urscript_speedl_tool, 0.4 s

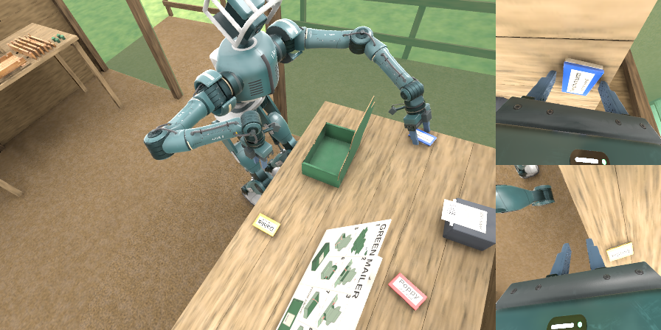R -83 792 580, 1 100 0, 71 -1 -70, 30. L 575 928 740, 34 88 -34, 73 -1 69, 79. Base. Camera 1744, -13 80 58, 99 16 0

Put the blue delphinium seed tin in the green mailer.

speedl(in_tool([0.000, 0.000, 0.000, 0.00, 0.00, 0.00]), a=5) # right
rq_move(186) # right
speedl(in_tool([0.002, -0.001, 0.003, 0.00, 0.00, 0.00]), a=5) # left
rq_move(147) # left
set_base([0.000, 0.000, 0.000])
